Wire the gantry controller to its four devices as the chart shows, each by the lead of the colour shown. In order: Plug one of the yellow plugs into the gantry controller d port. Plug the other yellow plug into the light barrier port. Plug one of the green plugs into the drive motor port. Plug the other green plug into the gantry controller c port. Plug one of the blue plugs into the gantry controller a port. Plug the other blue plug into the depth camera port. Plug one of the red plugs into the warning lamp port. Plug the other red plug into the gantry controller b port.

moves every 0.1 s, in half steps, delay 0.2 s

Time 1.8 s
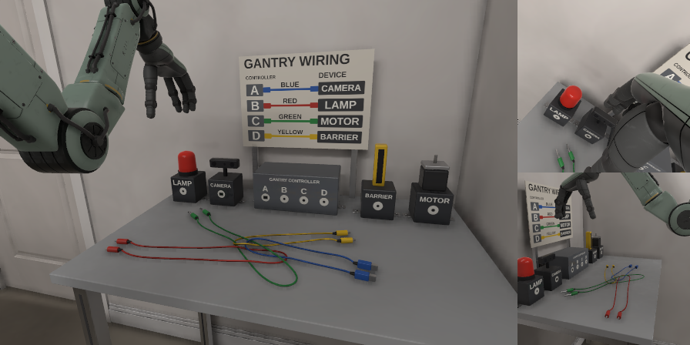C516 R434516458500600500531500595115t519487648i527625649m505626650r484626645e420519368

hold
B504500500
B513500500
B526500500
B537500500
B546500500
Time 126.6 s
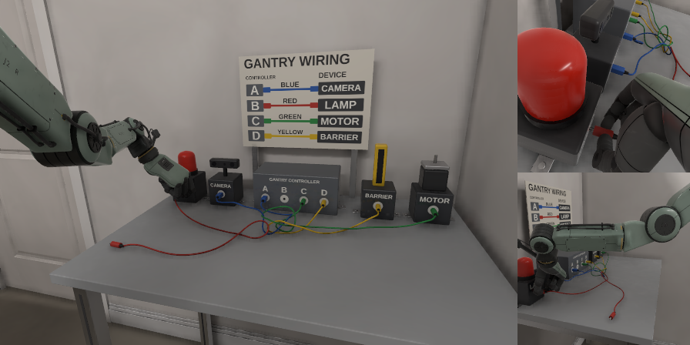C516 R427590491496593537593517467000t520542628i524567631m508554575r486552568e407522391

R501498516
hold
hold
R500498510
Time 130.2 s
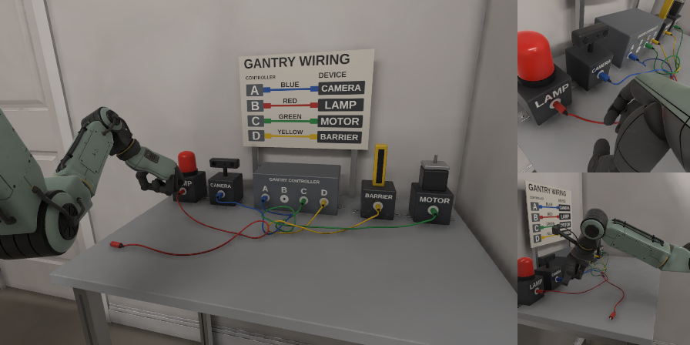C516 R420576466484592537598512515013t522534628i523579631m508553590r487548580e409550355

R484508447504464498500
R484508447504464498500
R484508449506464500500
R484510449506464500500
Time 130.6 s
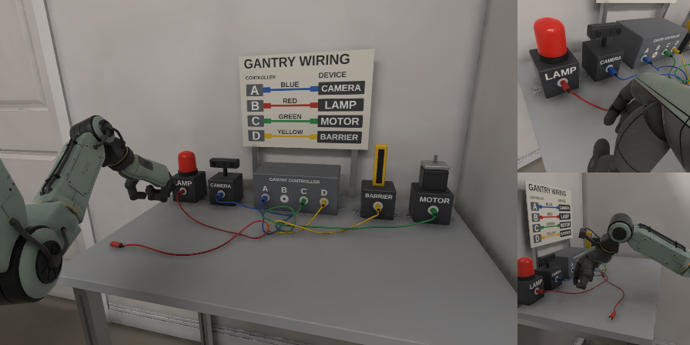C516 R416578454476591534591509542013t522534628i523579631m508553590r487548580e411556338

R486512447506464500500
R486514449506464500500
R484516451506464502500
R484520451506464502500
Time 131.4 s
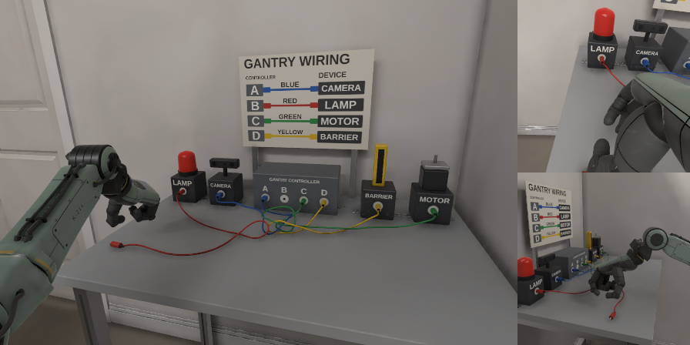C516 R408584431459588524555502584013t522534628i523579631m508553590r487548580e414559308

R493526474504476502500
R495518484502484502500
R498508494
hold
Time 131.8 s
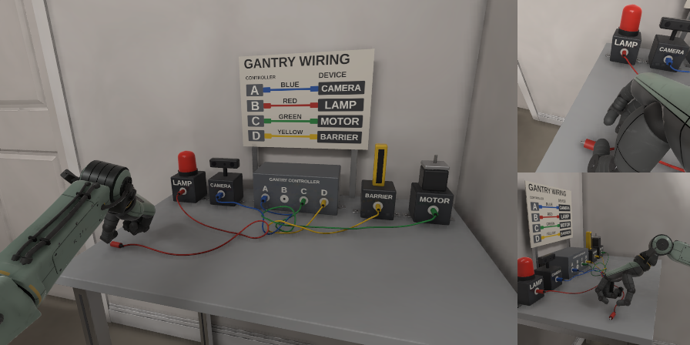C516 R406589423454587517534500594013t522534628i523579631m508553590r487548580e412559301

hold
R492518504500498500500
R484534507
R486534505
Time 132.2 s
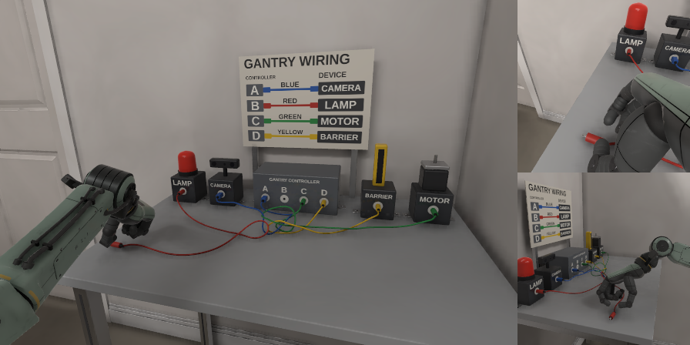C516 R405590423453587516532500595013t522534628i523579631m508553590r487548580e412559300

R492524502
R498516500
R500512500
hold
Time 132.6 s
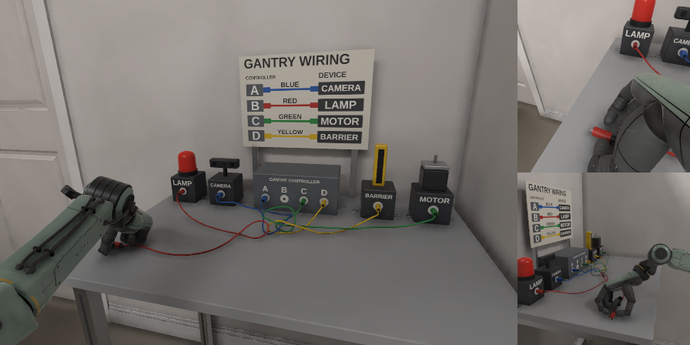C516 R403597424452587516531500595013t522534628i523579631m508553590r487548580e412559300

R500504500
Rt500501501i500498500
Rt500505501i501495500
hold
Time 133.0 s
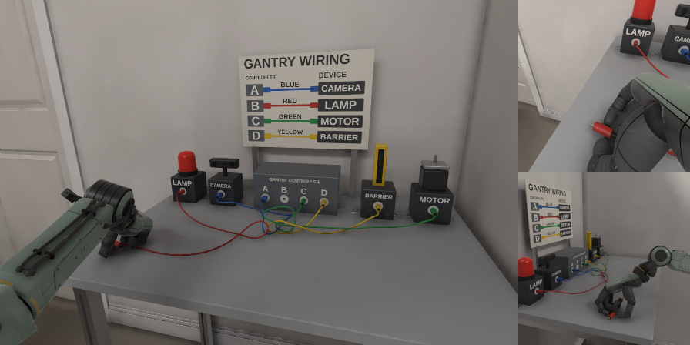C516 R403598424452587516531500595013t522534628i523579631m508553590r487548580e412559300

Ri501495500
Rt499502500i500495500
Ri500495500
Rt499502500i500495500
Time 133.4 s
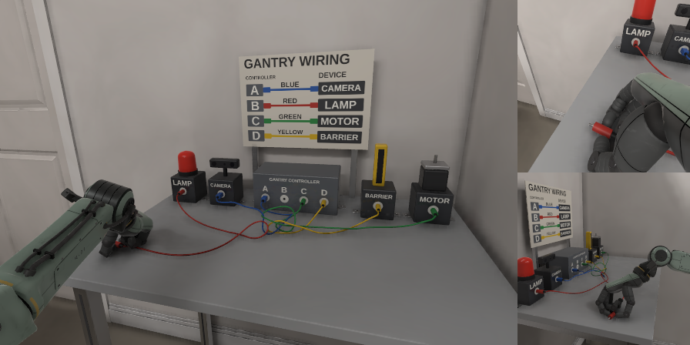C516 R403598424452587516531500595006t523538629i524574631m508553590r487548580e412559300

Rt499503500i501495500
Rt499500499i500498499
Rt500505498i501495497m500500498r500500498
Rt500509496i502491495m500499496r500500496
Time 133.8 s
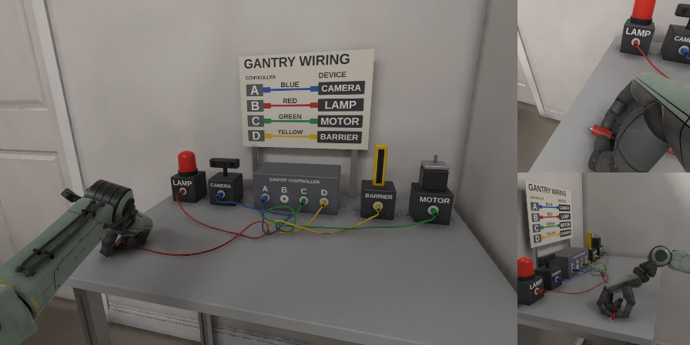C516 R403598424452587516531500595003t523539629i524569631m508553590r487548580e412559300

Rt500510496i502490495
Rm500500496r500500496
R500496500m500500496r500500497
R500488500m500500496r500500497
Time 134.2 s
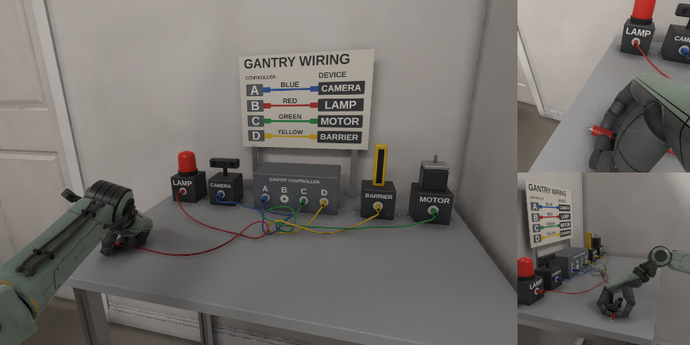C516 R403598424452587516531500595000t523540628i525567630m508552586r487548577e412559300

R500480500t501508497i501493496m500500496r500501497
R500476500t501505498i501495498m500500496r500501497
R500470500t501504499i501496499m500500496r500501497
R500468500r500501497
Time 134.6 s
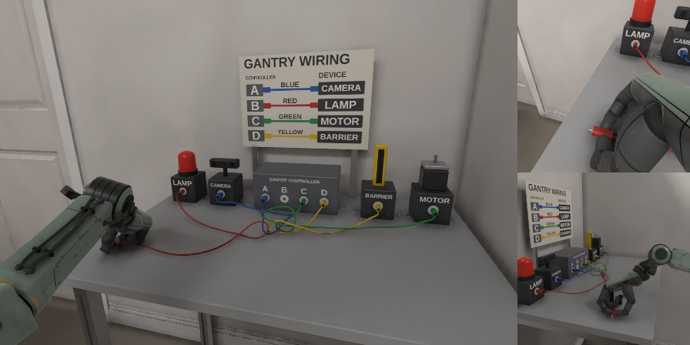C516 R403596424453587516531500595000t522540628i525567630m508552581r487549573e412559300

R500480500t501505499m500501498
R500492500r500501498
hold
hold
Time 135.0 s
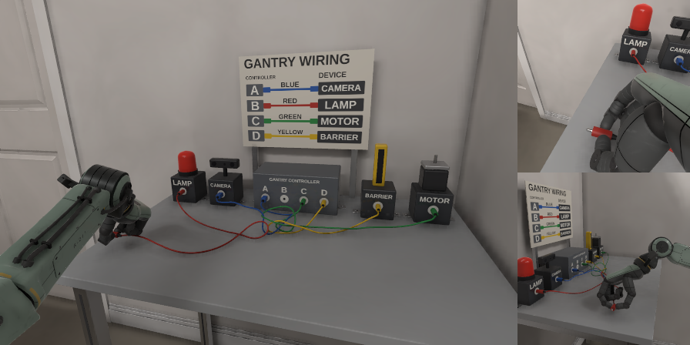C516 R403590424453587516531500595001t522540629i525567631m508552577r487550569e412559301

R520488507498508500500
R542478512498520500500
R561472516498528500500t501505498m500501499r500501500
R577474517496532500500
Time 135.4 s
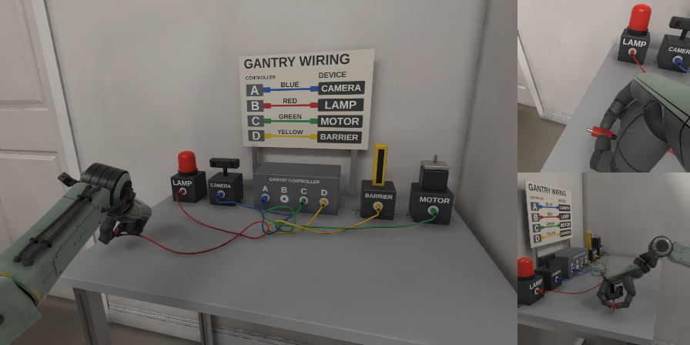C516 R404589424453587516533500594001t522540629i525567631m508553577r487551568e412559302

R585478517496534498500t501506497i501494496
R587484517496536498500t501507497i501493496
R587486517496536498500t501508497i501492496
R587490517496536498500t501509496
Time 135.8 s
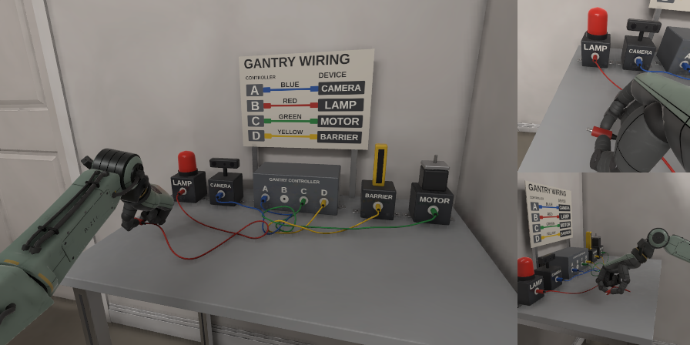C516 R420584428458587525554502584002t522540629i525567631m508554576r487552568e412559306

R587492519498536498500t501510496i501491495
R587494519498536500500
R587496519496536500500
R589498521496536500500
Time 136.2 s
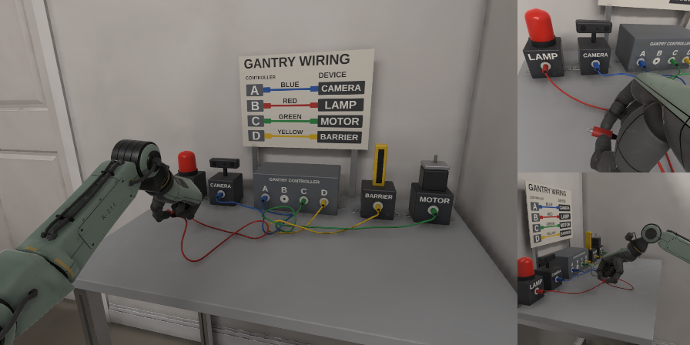C516 R440581432466588534575504566001t522540628i525567631m508554576r487552568e414559312

R587500521496536500500
R587500523496538498500
R587502525496538498500
R587504525496536500500
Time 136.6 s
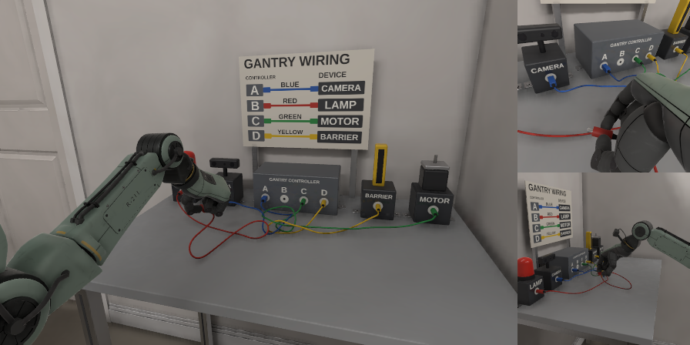C516 R460580437474588539590507544001t521541628i525567631m508554576r487552568e418559322

R585506527498536500500
R583508531498536500500
R583510533498536500500
R581512537498536502500
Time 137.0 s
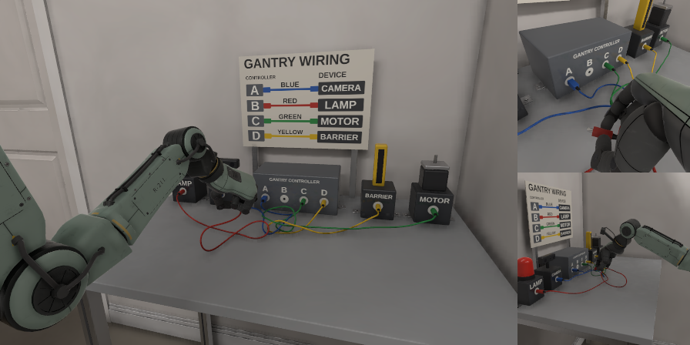C516 R479581442485589543598508518001t521541628i525567631m508554576r487552568e424556334

R578514543498536502500
R574518547496536500500
R562520548498534500500
R548520548498530500500
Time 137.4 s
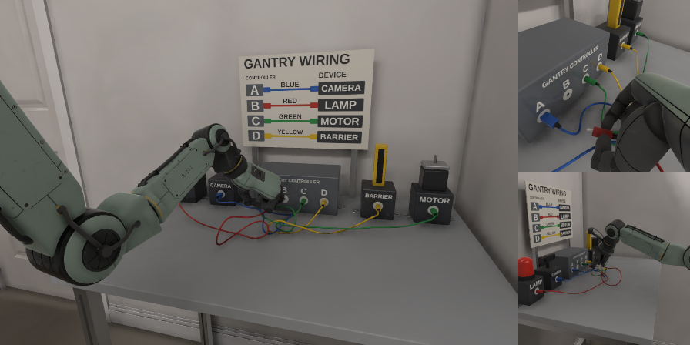C516 R498584450495589545599510491001t521541628i525567631m508554576r487552568e432551349

R530518541498522500500
R517514535500516500500
R505508518500510500500
R500502506
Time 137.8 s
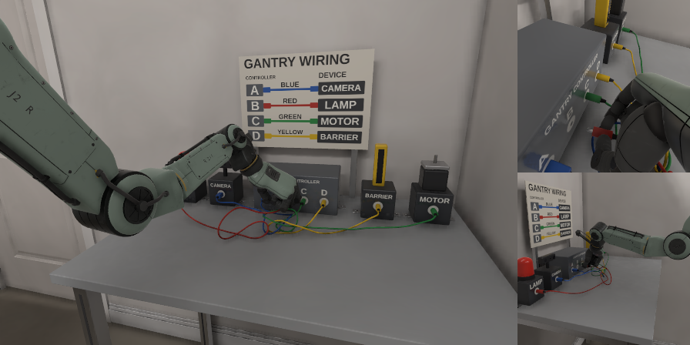C516 R510588460504590543595511470001t521541628i525567631m508554576r487552568e439541364

Rt502509497i502491496
Rt501506498i501494497r500500499
Rt501505498i501495498
hold
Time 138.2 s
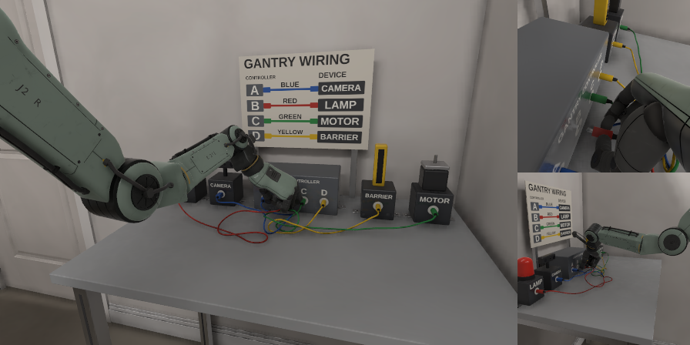C516 R510589463506590543593511465001t521541629i525567631m508554576r487552568e440539367

R500500504t502508497i502492496m500500501r500500501
R502500508498504500500t502511495i502489494
R504500512
R504502512m500500499
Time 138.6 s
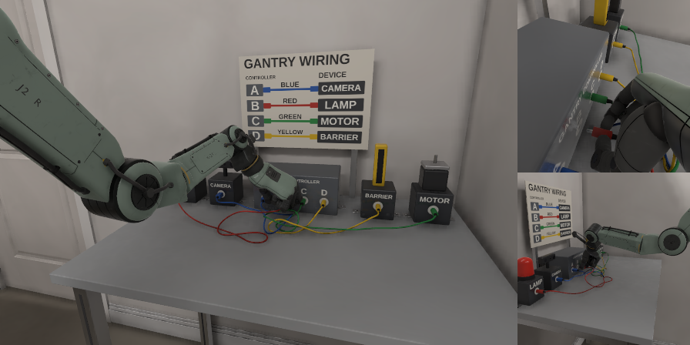C516 R510589463506590543593511465001t522540629i525567631m508554576r487552567e440539368

R504502508
R502498506
R502498506
R502500506
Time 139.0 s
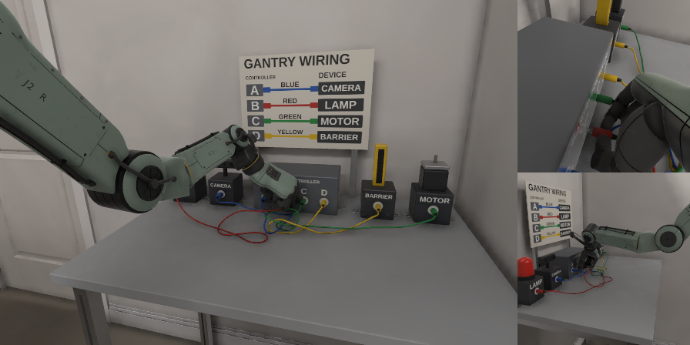C516 R511590465506591542593510464001t522541629i525567631m508554576r487552568e441536371

R502498506t502512495i502489494r500500499
Rt503514494i503487493
Rt503516492i503485491
Rt503518491i502483489
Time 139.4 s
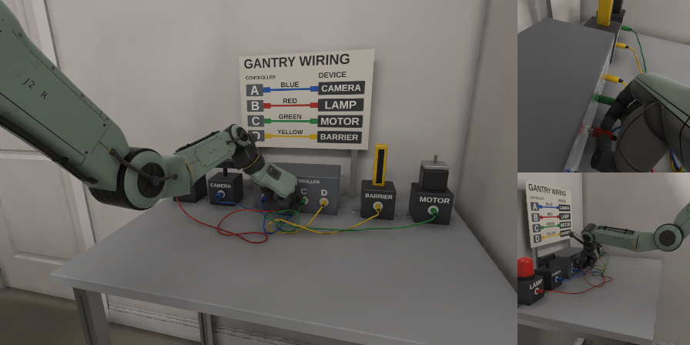C516 R511590466506591542593510464000t521541629i525566631m508554576r487552568e442535372

R500498506500500500500t503519489i499481487
R500500502t505521488i503479486
hold
hold
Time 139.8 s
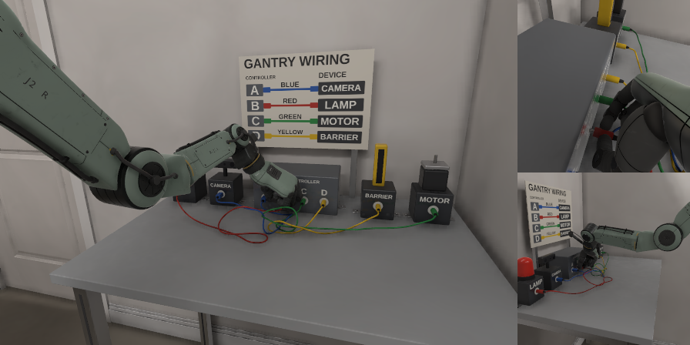C516 R511589467506591542593510464000t520542629i525567632m508554576r487552567e442535372

hold
hold
R502498506
R504496508
R506496512
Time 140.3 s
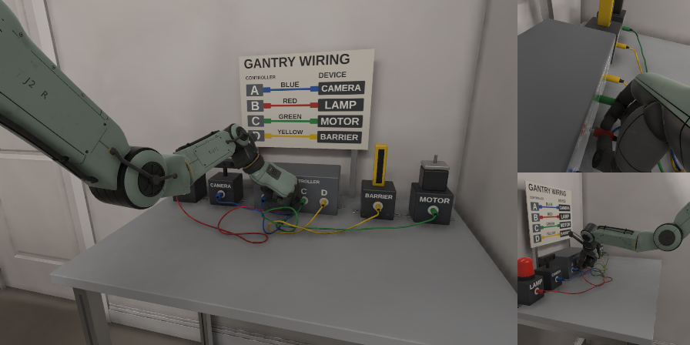C516 R511589467506591542593510464000t520542629i524566632m508554576r487552567e442535372

R505496514
R505496514
R505496516
R505496516
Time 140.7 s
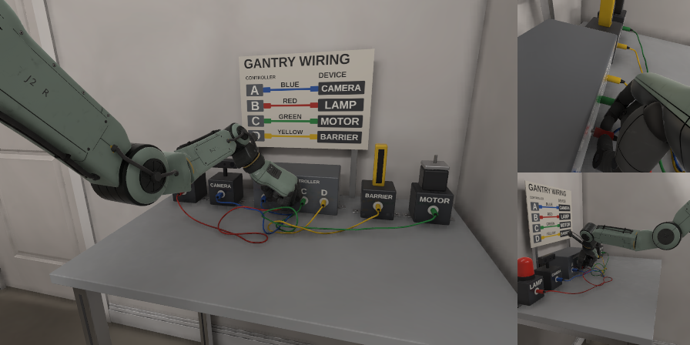C516 R511589467506591542592510463000t519542629i524567632m508554576r487552567e442534373

R505498516
R504498512
hold
hold
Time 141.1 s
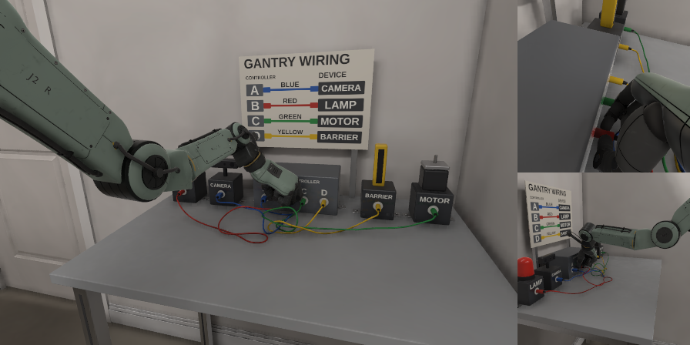C516 R512589468506591541592510463000t519542628i524567632m508554576r487552567e442533374

R502498508t503511495i503489493
R502498504t501500500i500499500
R502498502t500499500i499500500
R500500500t500499500i499501500
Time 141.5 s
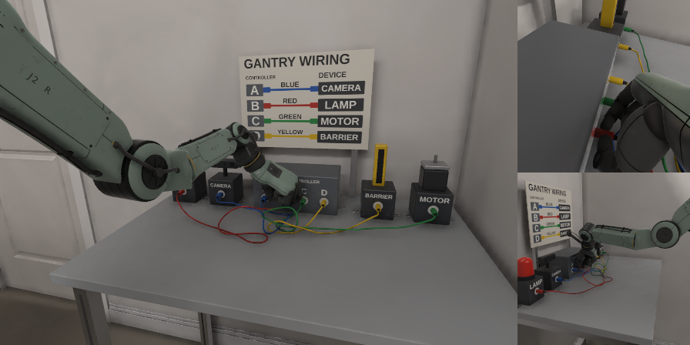C516 R512589468506591542592510463000t519542628i525567632m508554576r487552567e442533374

Rt500499500i500501500
Rt500499500i500501500
Rt500495500i499505499m500500501r500500501
R500500498t502493500i499509498m500499506r500498506
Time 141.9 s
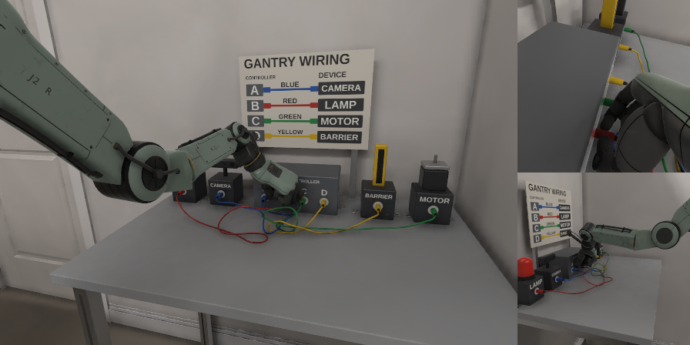C516 R512589469506591542593510463002t519540629i525568632m508554576r487552567e442533374

R498492496t502495500m500499507r500496508
R498484492t502500500i499503499m500500507r500497508
R499472486t501502500i500499500m500500507r500499506
R497462482t501499500i500502500m500499506r500500504
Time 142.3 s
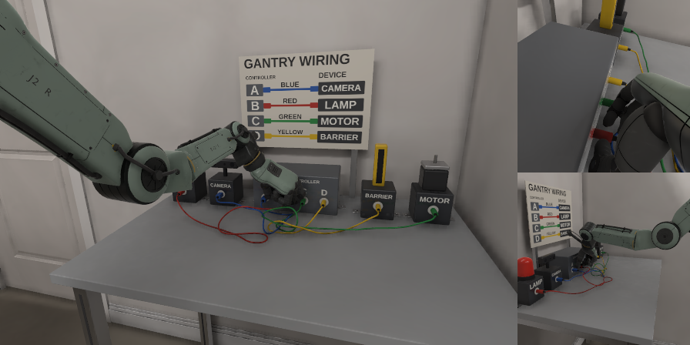C516 R512588468506591542593510463012t521534629i524577630m508553582r487548574e442534374

R495450476m500499505
R493446468r500500502
R492446460t500496500i499504500
R488448454t500493501i499507500
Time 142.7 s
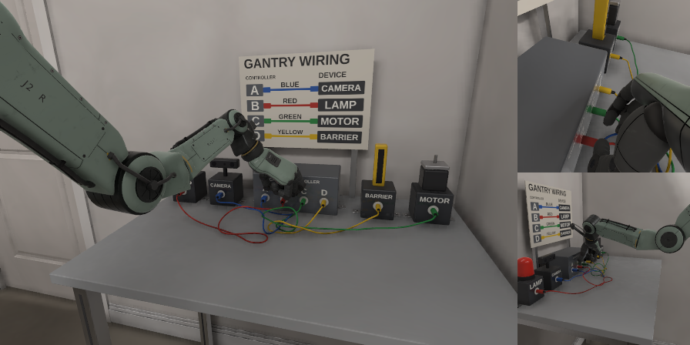C516 R511578463507591542593510463012t522534629i523578630m508552589r487548579e441537370

R486450451t500491501i499509500
R486450451t500493500
R488454456
R489462464
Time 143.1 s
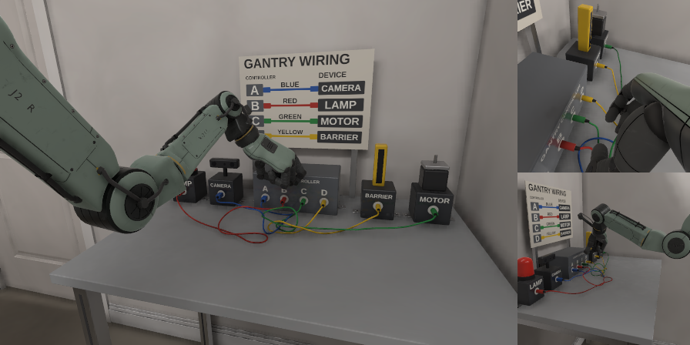C516 R508567453507590542593510463025t522526629i522587630m508552590r487548580e439542364

R493472474
R495482482
hold
R500498498
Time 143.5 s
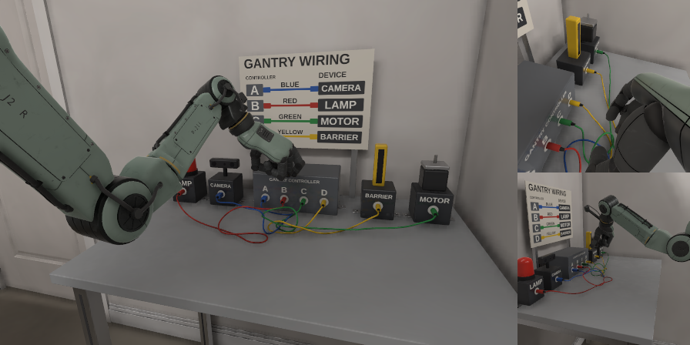C516 R506559445507590542593510464028t522524629i522588630m508552590r487548580e438544360

hold
hold
hold
hold
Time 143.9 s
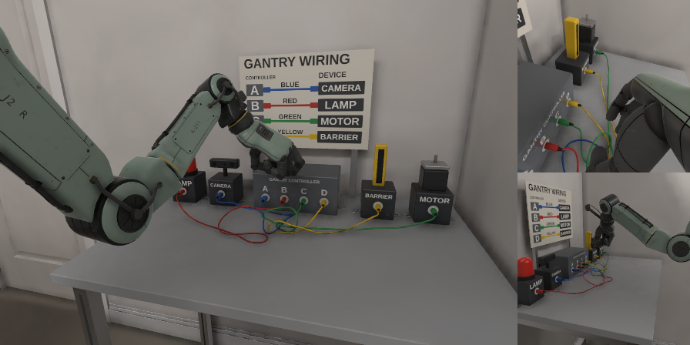C516 R506559445506591542593510463028t522524629i522588630m508552590r487548580e438544360

hold
hold
hold
hold
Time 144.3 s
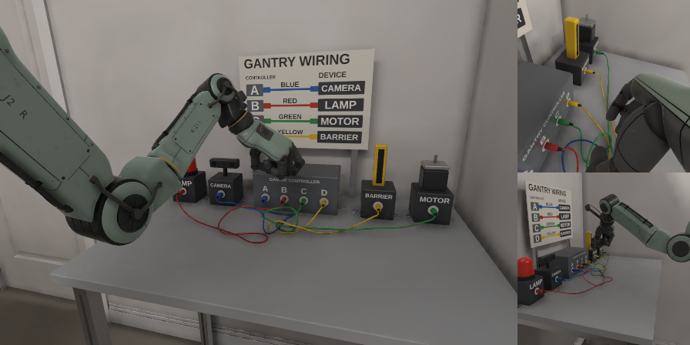C516 R506559445506591542593510463028t522524629i522588630m508552590r487548580e438544360

done
